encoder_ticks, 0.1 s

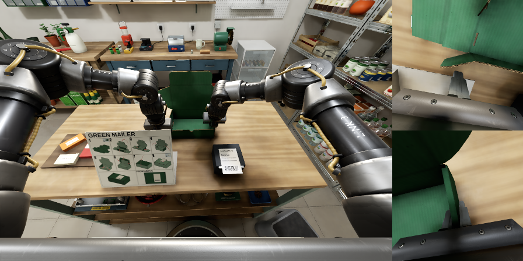R joints 96 8 -117 83 -58 -16 -16, 649 -91 884, 44 0 -90, 1 -100 0, 9. L joints 104 20 -114 103 -69 8 -6, 510 159 921, 0 0 -100, 4 -100 0, 0. Torso joints 726. Base. Head 0 49. Camera 124 0 1420, 66 0 -75, 0 -100 0
3144,2142,712,2991,1393,1871,1871,9,3226,2277,749,3219,1269,2141,1977,0,726,0,0,2048,2048,2601

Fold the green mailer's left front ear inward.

3122,2141,695,3001,1423,1805,1878,8,3187,2270,735,3193,1287,2110,1958,0,725,0,0,2048,2047,2600
